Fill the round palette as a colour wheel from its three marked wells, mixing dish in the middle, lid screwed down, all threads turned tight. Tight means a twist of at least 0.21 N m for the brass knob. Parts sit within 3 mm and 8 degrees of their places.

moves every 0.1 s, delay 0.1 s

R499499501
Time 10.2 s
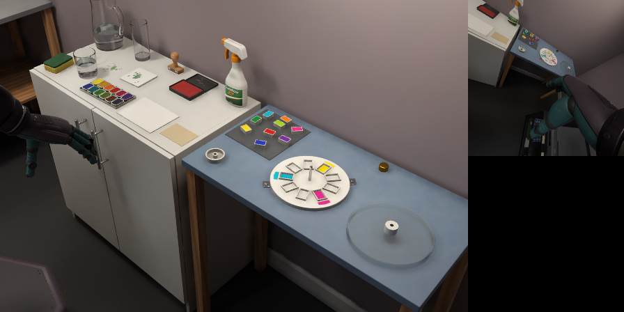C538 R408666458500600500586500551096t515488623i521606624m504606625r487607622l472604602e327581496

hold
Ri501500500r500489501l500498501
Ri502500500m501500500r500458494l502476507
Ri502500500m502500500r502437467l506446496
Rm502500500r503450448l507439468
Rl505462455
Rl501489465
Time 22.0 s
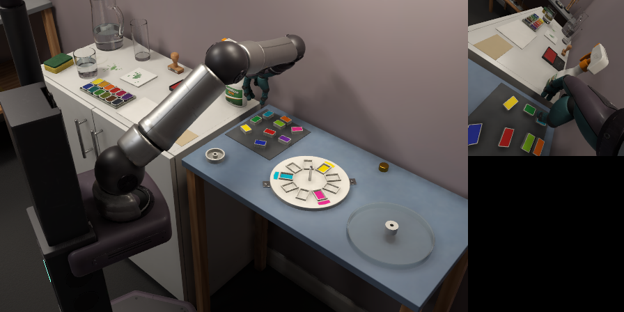C538 R514727608500600500427500568031t515524624i524570625m506570625r490540566l479539560e491649521

R500525498e500528500
R500523499e500528500
R500518499e499524500
R499511499e499517500
Re500509500
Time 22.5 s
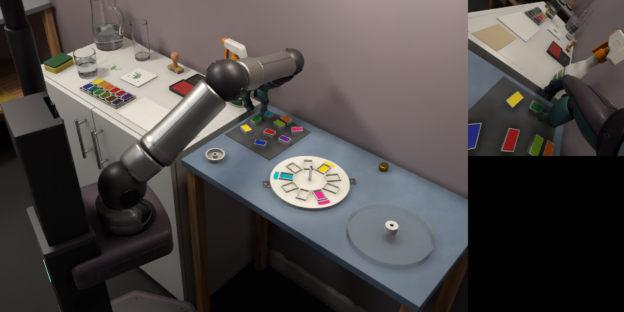C538 R514737608500600500427500568031t515524624i524570625m506570625r490540566l479539560e491659521

hold
R500501498
hold
hold
hold
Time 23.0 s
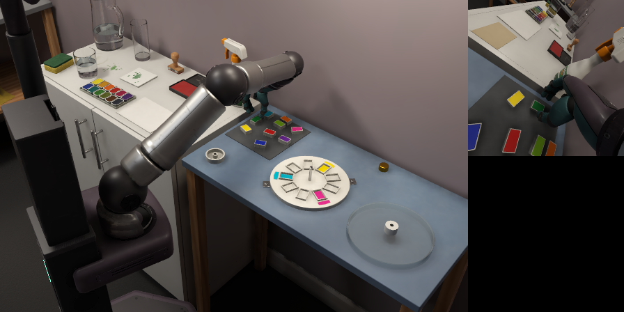C538 R514737608500600500427500568031t515524624i524570625m506570625r490540566l479539560e491660521

R500504498500499500500
R500509498
R500513498501499500500
R499513498
R499510498
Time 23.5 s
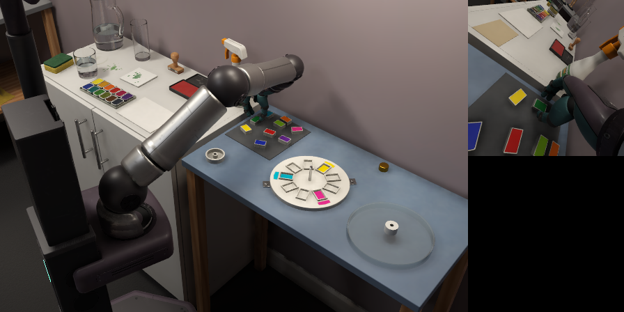C538 R514741608500600500426500567031t515524624i524570625m506570625r490540566l479539560e492661521

R499506499t500505500i500495500m500496500
R500503499
R500502499t500505500i500495500m500496500
Rt500505500i500495500m500496500
Rt500504500i500496500m500496500
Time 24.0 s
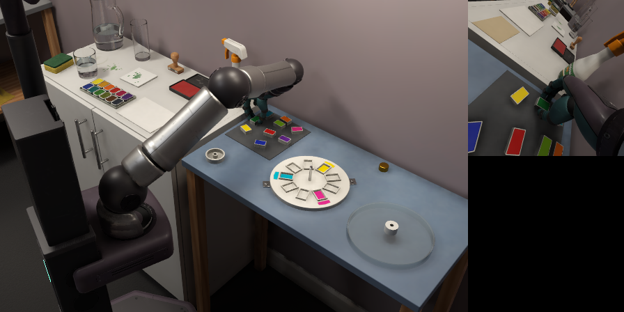C538 R514743608500600500426500567021t515529625i524564625m506565625r490540566l479539560e493662521

Rt500500499i500499500m500498500
R499498499t500506498i499497499m500498499r500500499l500500499
R500491498t501513496i499494498m500496498r500500497l501500497
R500483498500501500500t502518495i499492497m500494497
R501475494500507500500t502516495r500500497l501501497
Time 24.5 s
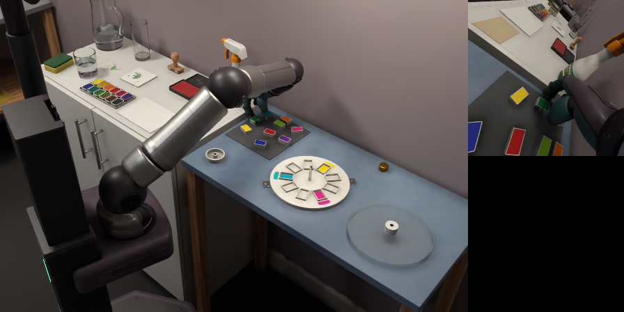C538 R514741607500600500426500568018t515531624i524563625m506564625r490540563l479539557e492661520

R503472490500515500500t502516495i499491497m500493497r500500497l501501497
R506475482500521500500r500500497
R510482475500523500500r500500497l500500498
R512490470500524500500r500500497l500500498
R513495467500525500500
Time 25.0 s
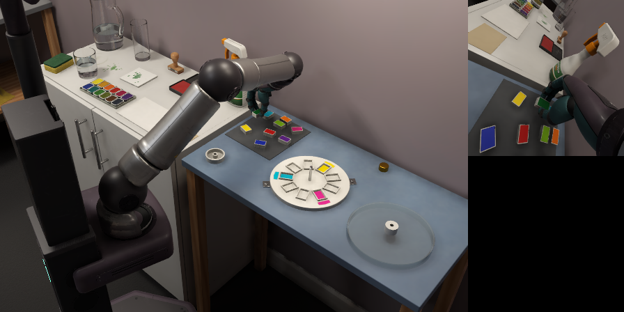C538 R517732600500600500447500585017t515531624i524563625m507564625r491540559l479540553e487651511

R513498467500525500500r499501498l500501498
R513499466500525500500
R513499466500525500500
R513499466500525500500r500501499l500501499
R513499466500525500500
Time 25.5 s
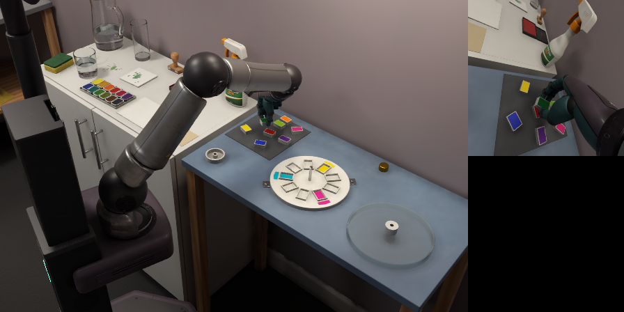C538 R522732587500600500481500598017t515531624i524563625m507564625r490541557l478541551e479641501

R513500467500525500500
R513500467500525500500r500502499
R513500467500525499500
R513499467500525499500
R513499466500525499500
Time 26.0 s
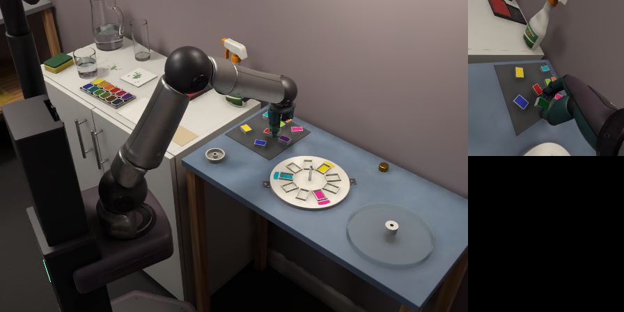C538 R528732573500600500517500599017t515531624i524563625m507564625r490543556l478542551e470635495

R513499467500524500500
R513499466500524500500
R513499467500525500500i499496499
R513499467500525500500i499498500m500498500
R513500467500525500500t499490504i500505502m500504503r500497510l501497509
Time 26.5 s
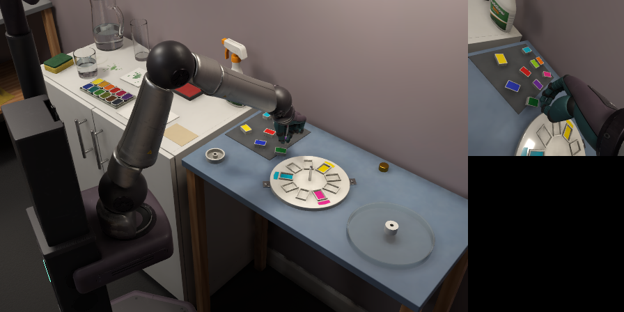C538 R534732560500600500551499586000t517545620i523556623m506557622r490543556l478542551e462631493

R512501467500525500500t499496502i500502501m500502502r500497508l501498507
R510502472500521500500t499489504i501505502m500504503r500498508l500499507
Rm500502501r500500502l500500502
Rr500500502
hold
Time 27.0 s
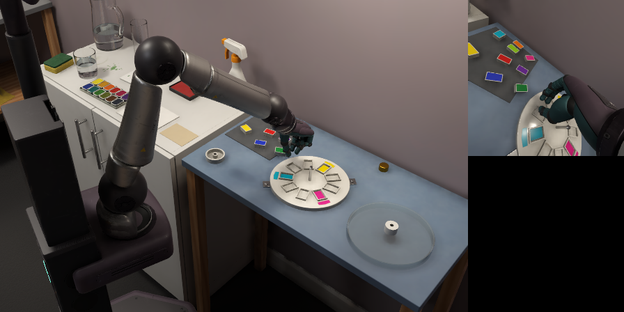C538 R537733550500600501571500571013t515533624i524561626m506561625r490540565l479539559e457629494

hold
R496499507t500498500i500502500m500502500
R493499514500499500500t500491500i500509500m500509500
R492498519500493500500
R491498520500486500500
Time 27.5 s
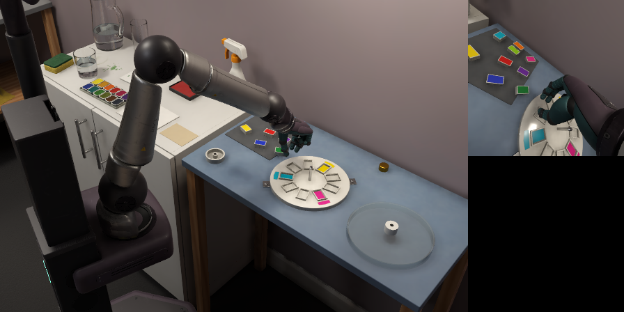C538 R536733554500600500569500572027t515526625i524568626m506568625r490540566l479539559e457629496

R492499519500480500500
R491500519500477500500
R492501519500475500500
R492504518500475500500
R493508516501476500500
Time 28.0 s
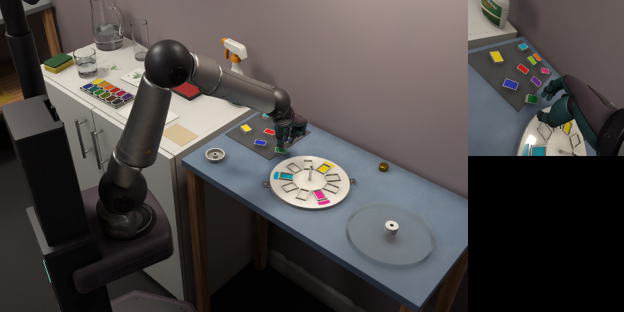C538 R533733562500600499543500590031t515524624i524570626m506570625r490540566l479539559e464632493

R494511512501477500500
R496513508501482500500
R497512505500488500500
R498509502500494500500
hold
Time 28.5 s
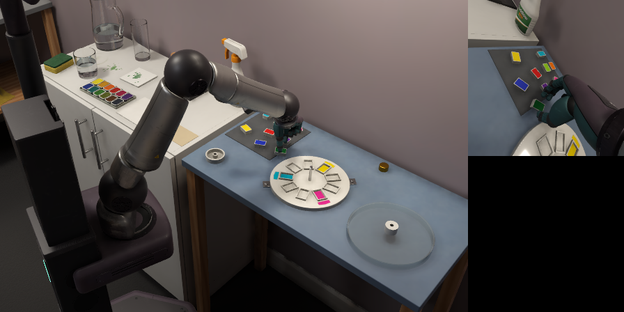C538 R531738566500600500521500598031t515524624i524570626m506570625r490540566l479539559e473636492

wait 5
R500500500
hold
hold
hold
R499506499
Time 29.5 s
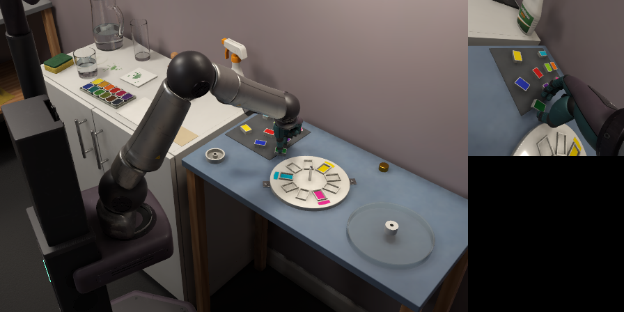C538 R531739566500600500520500598031t515524624i524570626m506570625r490540566l479539559e473637492

R499512499
R499513499
R500509500t500506500i500494500m500495500
hold
R499502499i500494500m500495500
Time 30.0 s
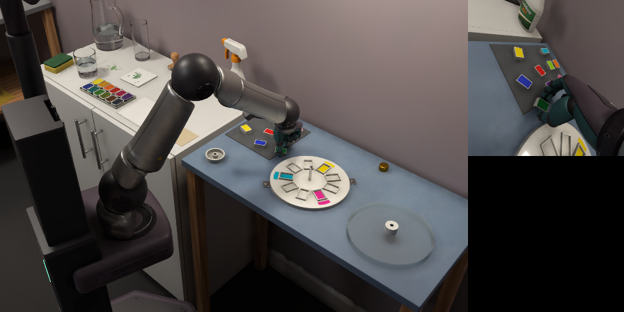C538 R531743566500600500520500598023t515528624i524566626m506566625r490540566l479539559e476638492

R499500499t500505500i500495500m500495500
R499500499t500502499i500498499m500499499
Rt501509497i499496498m500497498r500500498l500500499
R499499499t501515495i499493497m500494497r500500497l500500497
R499491499t501516495i499492498r500500497l501500497
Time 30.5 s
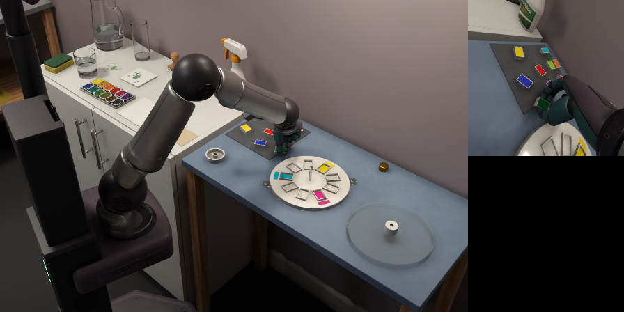C538 R531743566500600500520500598018t515531624i524563625m506564624r490540564l479539558e476638492

R500483499500501500500m500493498r500500497
R501476496500507500500r500500497l501501498
R503474492500514500500r500500497l500500498
R505477485500520500500m499493497r500500497l500500498
R507482479500523500500t502515496r500500497l500500498
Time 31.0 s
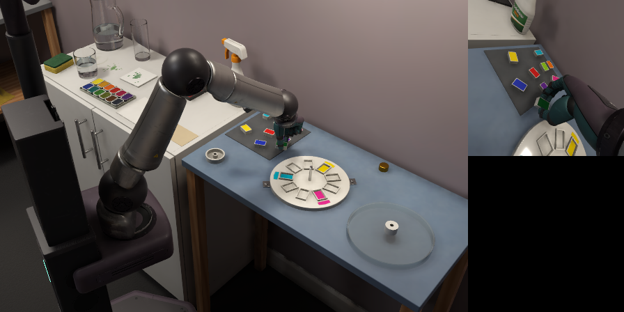C538 R532735564500600500532500595017t515531624i524563625m507564625r490540560l479539554e468634492

R509489474500524500500
R510494472500524500500r500501498l500501498
R511498471500524500500
R511501471500525500500
R510505472500524499500i499492497r499501499l500501499
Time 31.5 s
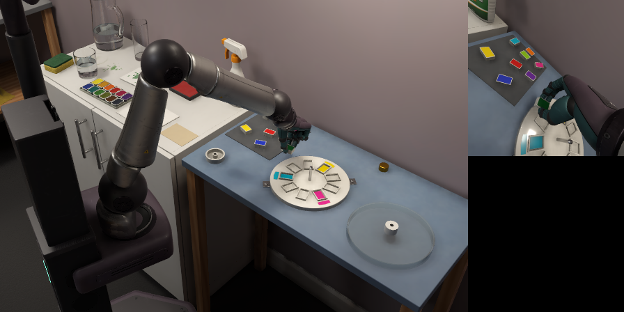C538 R536732553500600500563500578017t515531624i524563625m506564625r491541557l479540552e459630493

R509508475500523499500
R506511481500517499500
R504512488500512500500r500502499
R501510494
hold
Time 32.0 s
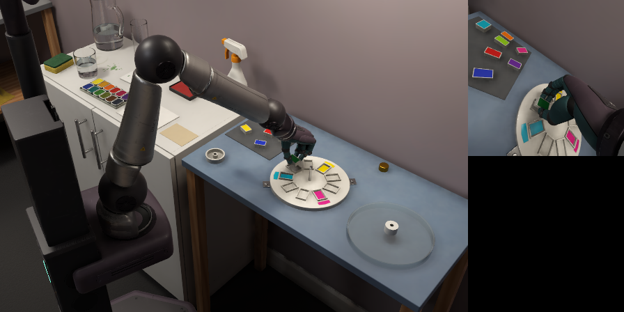C538 R539737546500600500579500561017t515531624i524563625m506564625r490543556l478541551e458630496

hold
hold
R500505498500501500500
R500509498
R500509498
R500506498500501500500t501511496i499494498m500495498
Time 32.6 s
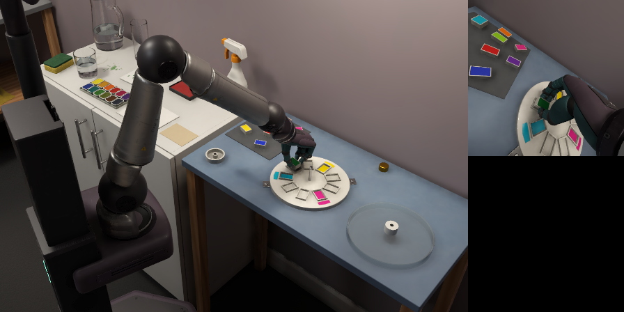C538 R539739546500600500580500560017t515531624i524563625m506564625r490543556l478541551e459630497

R499503499t500504499i500498499m500498499
Rt500499500i500501500m500501500
R499493500t500497500i500503500m500504500
R499485501t500499500i500501500m500502500
R498478509500499500500t500498500i500503500m500503500
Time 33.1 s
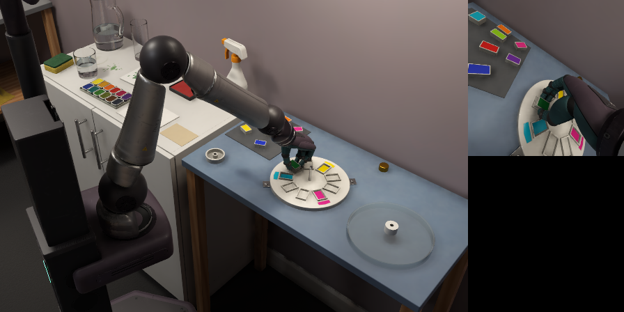C538 R539739546500600500581500559022t515528624i524565625m506566624r490543556l478541551e458630497

R495476519500498500500t500490500i500510500m500509500r500499504l500500502
R492482535500497500500l500499503
R489490548500496500500i500507500m500506500r500498507l501498506
R486497558500495500500m500502500r500500504
R485499564500495499500m500501501r500501503l500500503
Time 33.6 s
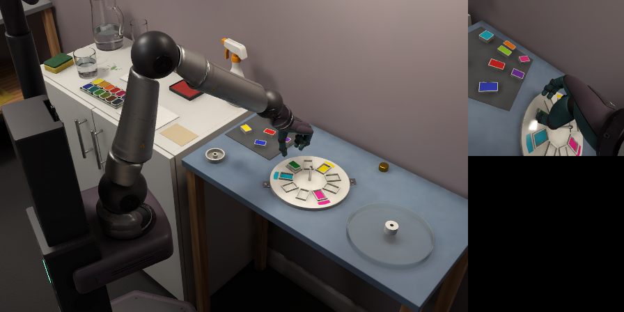C538 R537732558500600500579500562041t515519624i524575625m506575624r490541562l479540556e455630503

R484498567501495499500r500500502l500500502
R484499568501495500500l500500502
R484499568500494500500
R484499568500494500500r500499501
R484499567500495500500
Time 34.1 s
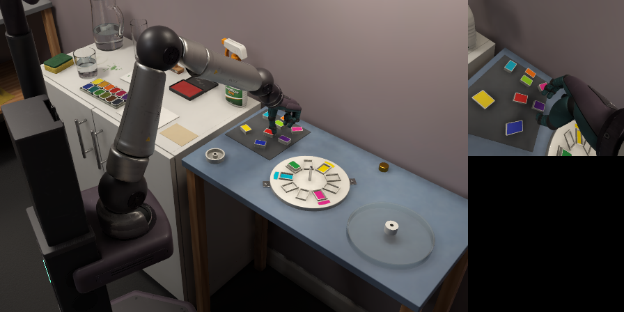C538 R531732586500600500573500568043t515518624i524575625m506576625r490541565l478539559e455634518

R485500565501495500500r500499501
R486504559501495500500
R488510550501496499500r500500501
R491516534501497499500
R495518519
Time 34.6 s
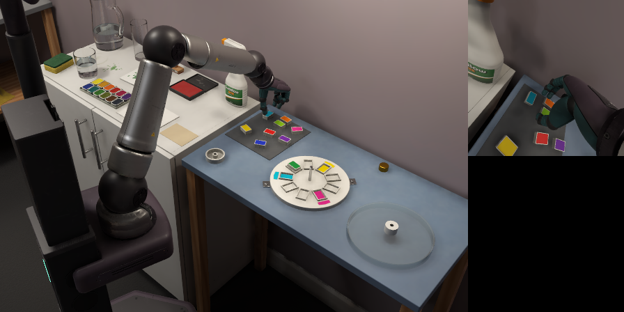C538 R525734612500600500569500573043t515518624i524575625m506576625r490540566l478540559e456642532

R498513508500499500500
hold
hold
hold
R500500498
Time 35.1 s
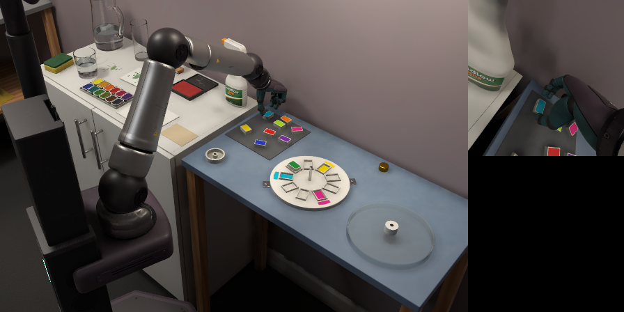C538 R524739615500600500568500574043t515518624i524575625m506576625r490540566l478540559e457644534

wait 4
R500499498
hold
hold
hold
R500505499
R500511499
R500512499
R500508499t500504501i500496501m500495500
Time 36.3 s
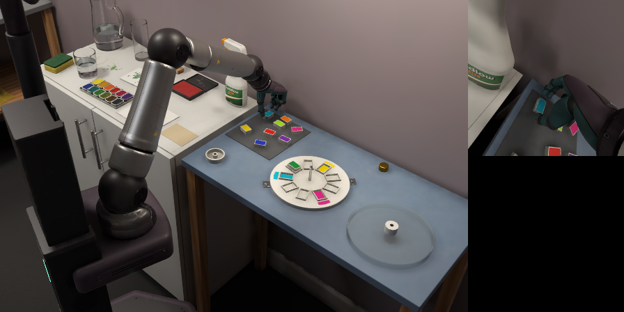C538 R524741615500600500568500574043t515518624i524575625m506576625r490540566l478540559e458645535

hold
R499501499t500504500i500495500m500495500
Rt500505500i500494500m500495500
Rt500504499i499497499m500499499
Rt501509498i499495499m500497499r500500498l501500499
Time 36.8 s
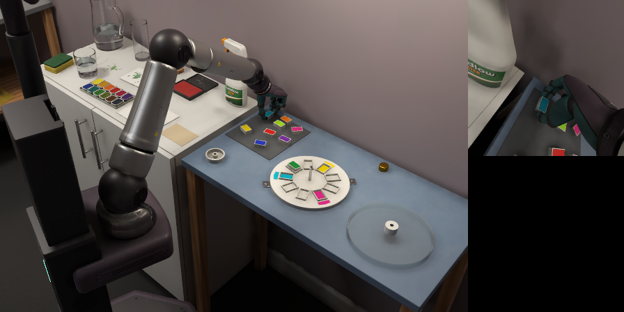C538 R524743615500600500568500574032t515523625i524569626m506570626r490540566l478540559e458645535

R500498499t501516496i499493498m500494498r500500497l501500497
R500491499t501517496i499491498m500492498
R500483497i499490498r500500497
R501473489501505500500m499492497r500500497l500500498
R502468479501511500500t502517496l500500498e476486492
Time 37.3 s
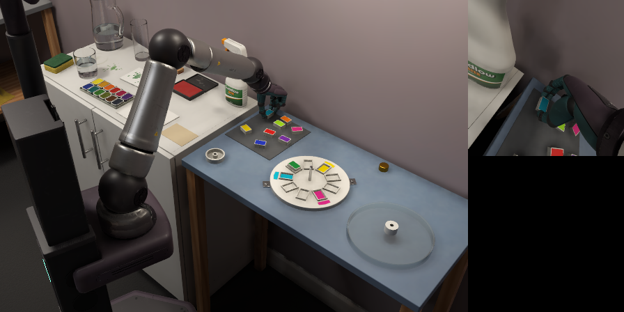C538 R524740615500600500568500573029t515525624i524569625m507569625r490540562l479540556e457643534

R503475464500517500500r500500497l500500498
R504485452500520500500t502516496m500493498l500501498
R506493442500522500500i499492498r500501497l500501498
R508497436500523500500
R508498434500524500500r500501498l500501498
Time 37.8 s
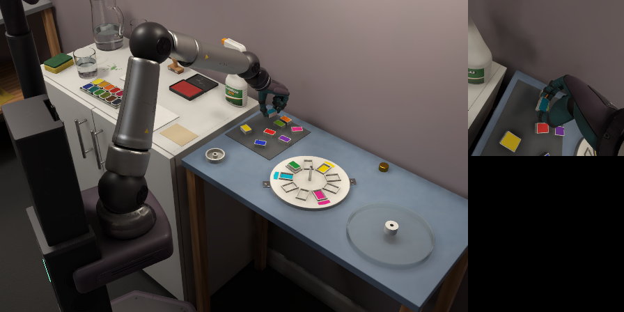C538 R526732598500600500584500554029t515525624i524568625m506569625r490541558l479541553e445637529

R507499433499524500500
R507499433499524500500
R507499433499524500500t501515496r499501499
R507500433500524500500
R507500433500524500500r499501499
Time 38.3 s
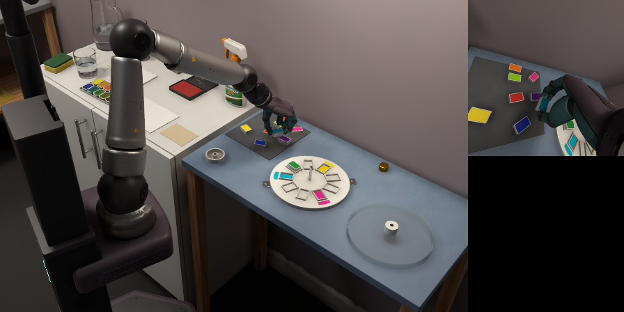C538 R529732570500600500598500522029t515525624i524568625m506569625r490542556l478541551e436634525

R507500434500524500500r500501499
R507500436499523500500
R506502441499522500500
R505506448499519500500
R504511462500514500500
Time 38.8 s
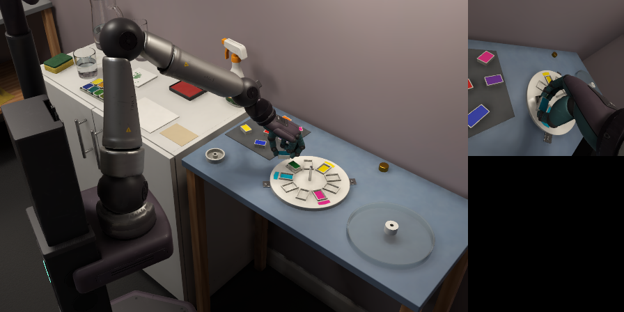C538 R532733544500600500599500489029t515525624i524568625m506569625r490543556l478542551e433633525

R502515476500510500500
R501512488
hold
hold
hold
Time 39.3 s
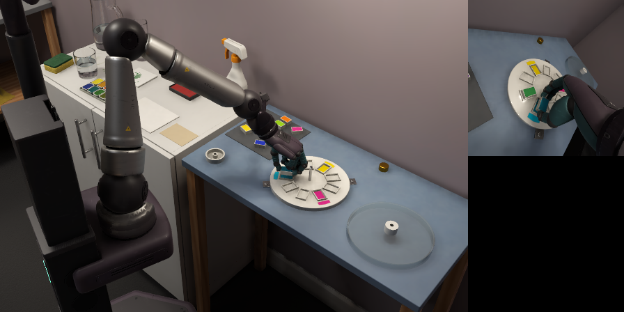C538 R533737536500600500597500478029t515525624i524568625m506569625r490543556l478542551e434635528

hold
R500505498
R500509498500501500500
R500510498
R500506499t501512497i499494498m500495498
R500503499t500504499i500498499m500498499
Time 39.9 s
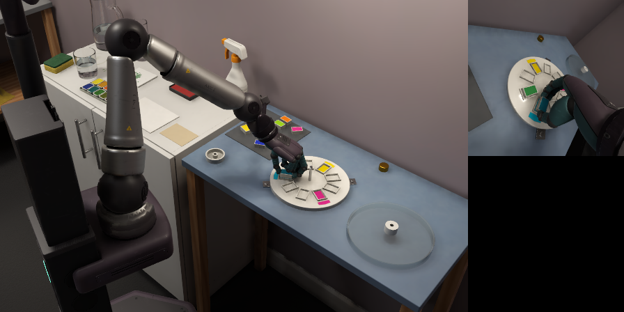C538 R533740536500600500597500477029t515524624i524568625m506569625r490543556l478542551e435636530

R500501499t500499500i500501500m500501500
R500495499t500497500i500503501m500504501
R499487500500499500500t500496500i500506500m500506501
R496479506500496500500
R492475514500492500500t500501500i500498500m500499500r500498510l501498509
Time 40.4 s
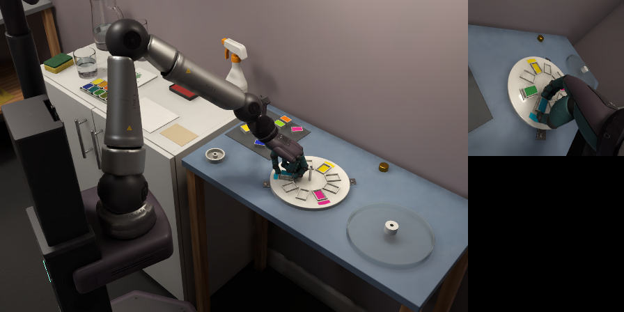C538 R533738536500600500597500477038t515520624i524573625m506573625r490543556l478542551e434635528

R486480527500488500500t501508499i500494499m500496499l501498508
R481489538500485500500t500504500i500496500m500496500l500498507
R476496548500483500500t500505500m500498500l500500501
R473498554500481500500t500498501i500501501m500501501l500500501
R472499558500480500500t500499500m500500501
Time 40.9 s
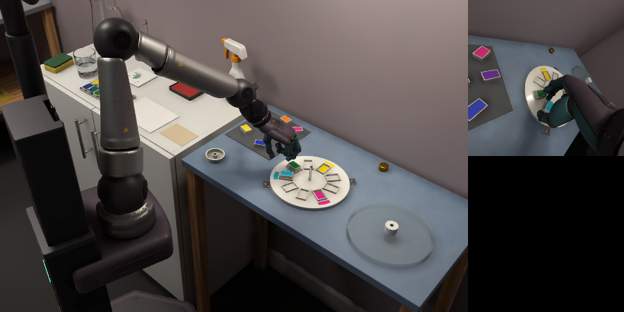C538 R527732551500600499600500496030t515525624i524570625m506570625r490541566l479539559e428632524

R471499559501479500500
R471500559501479500500m500499500
R471499559501479500500
R472499557501480500500
R473500555500481500500
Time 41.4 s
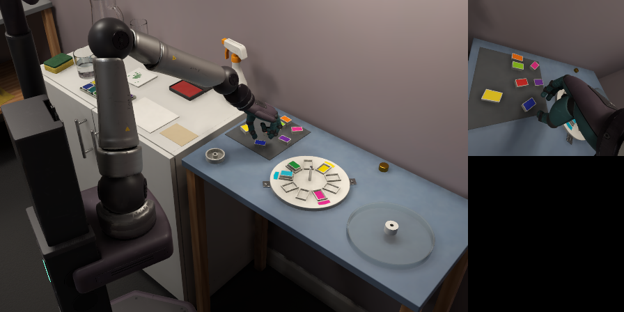C538 R515732576501600500597500526031t515524624i524570626m506570626r490541566l479539560e427633524

R476505549500482501500
R479511542500484501500
R485516528501488500500
R491518515501492500500
R496513506
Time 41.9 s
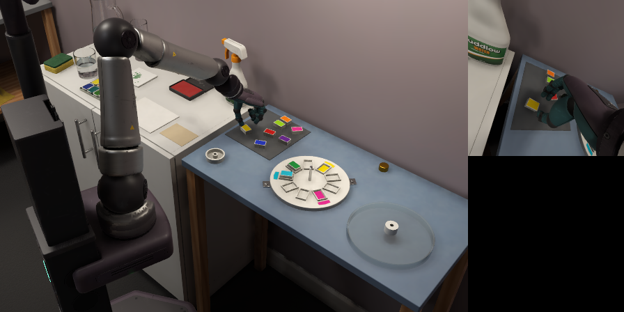C538 R506736594500600499588500547031t515524624i524570626m506570626r490541566l479539560e430635529

hold
hold
hold
hold
R500505499500499500500
R501511499
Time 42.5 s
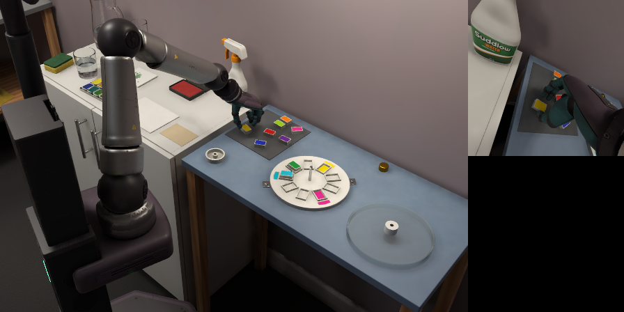C538 R506739595500600500587500549031t515524624i524570626m506570626r490541566l479539560e431636530

R501512499
R500508499t500504501i500493500m500494500
hold
R499501499t500504500i500493499m500494499
Rt500506500i500496500m500495500
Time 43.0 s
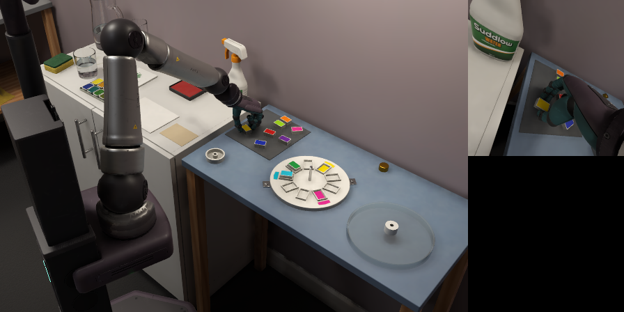C538 R506743595500600500587500550022t515527625i524564626m506565626r490541566l479539560e431637532

Rt500505499i499497499m500498499l500500499
Rt501511497i499494498m500496498r500500498l500500498
R500498499t502517494i499491497m500493496r500500497l501500497
R500491499t501515495i499492497m500493497r500500497
R501483498500499500500t501516495r500500497l501501497
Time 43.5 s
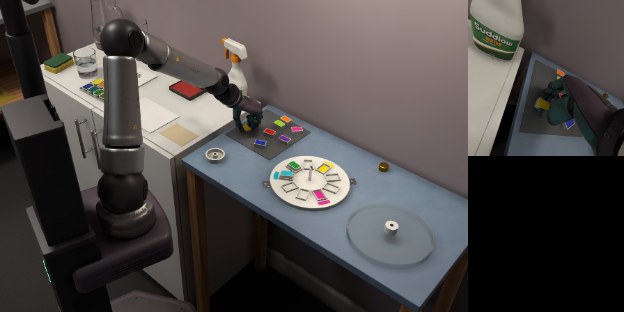C538 R506742595500600500587500550017t515530624i524562625m507562625r490541563l479539557e431637532

R503476495500493500500i498492497r500500497
R507474491500486500500t502516495l500500498
R514477486501480500500r500500497l500500498
R520483480501477500500e537488461
R524489477501476500500m499493497r500501497l500501498e538493465
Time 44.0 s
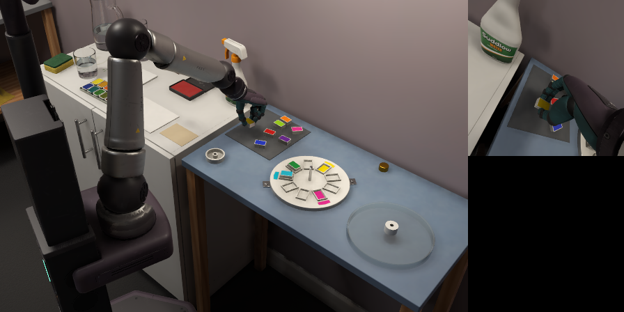C538 R510734591500600500575500566017t515530624i523562625m507562625r490540559l479540554e440631519

R526494475500475500500e539497468
R526497475500475500500
R527498475500475499500r500501499l500501498
R527498474501475499500
R527498474501475500500
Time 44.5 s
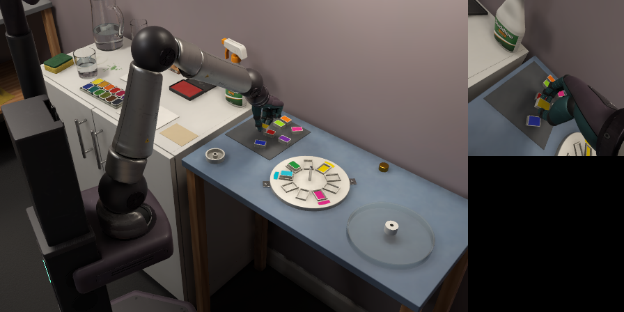C538 R520733582500600499548501588017t515530624i523562625m506562624r490542557l478541551e456631507

R527498474501475500500r499501499
R527498474501475500500
R527499474501475500500
R527499474501475500500
R526499474500475500500
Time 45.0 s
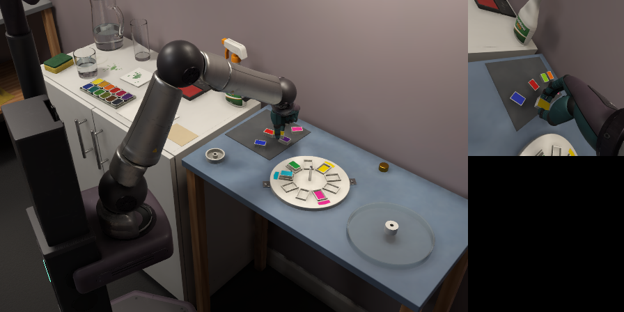C538 R532732571500600500514500599017t515530624i523562625m506562624r490543556l478542551e470636498

R526500474500475500500
R526500474500475500500
R526500474500475500500
R526499474500476500500
R526499475500476500500
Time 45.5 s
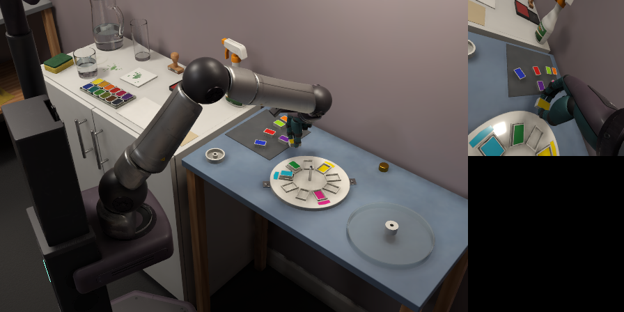C538 R543732561500600500478500597017t515530624i523562625m506562624r490543556l478542551e483644494

R526500475500476500500
R526500475500475500500
R526500475500475500500
R525501475500475500500
R524504476500476500500
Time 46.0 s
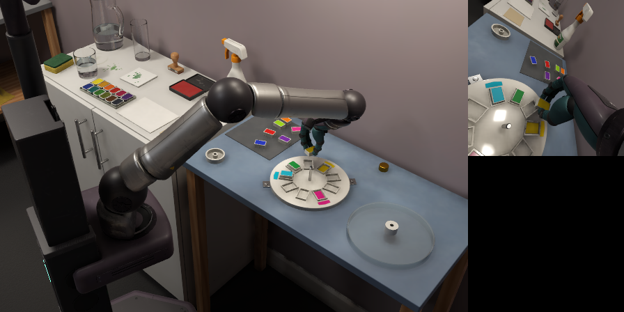C538 R554732551500600500445500583017t515530624i523562625m506562624r490543556l478542551e496656493

R522509479500478500500
R516512484499483500500
R509514490499489500500
R503510495499494500500
hold
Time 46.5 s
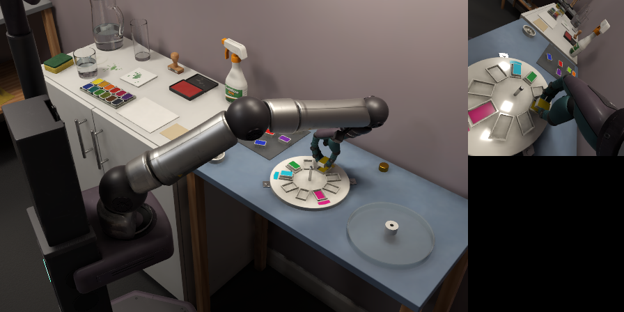C538 R560737545500600500427500569017t515530624i523562625m506562624r490543556l478542551e504667495

hold
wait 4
R499499501
hold
hold
hold
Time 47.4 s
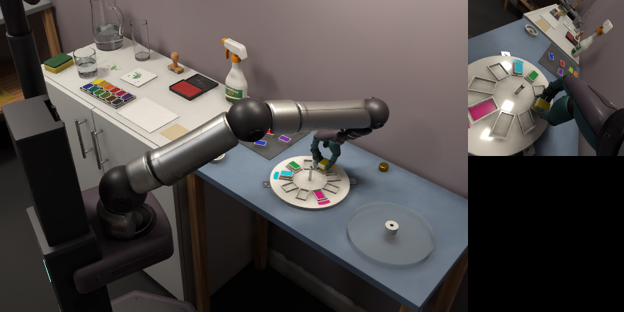C538 R560737545500600500427500568017t515530624i523562625m506562624r490543556l478542551e504668496

hold
R499504499501501500500
R498509499
R498509499500502500500
R499507500500501500500t501512497i499494498m500495498
Rt500504499i500498499m500498499
